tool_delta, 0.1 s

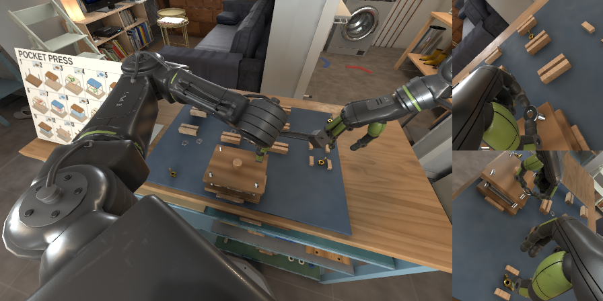R 300 337 299, 1 100 0, -96 1 26, 37, tips 16 21 124, 23 73 126, 6 72 125, -10 41 66, -22 39 59. L 98 386 316, -1 100 2, -27 2 -96, 11, tips 17 -26 107, 19 -59 108, 6 -45 64, -10 -41 58, -21 -41 52. Base. Head 38 50. Camera 485, 0 77 64, 100 0 0

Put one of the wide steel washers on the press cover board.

R500500500t500500500r500500500l500500500 L504503508499499500489t500498498i501505497m500500500r500500500l501500500 B500500500
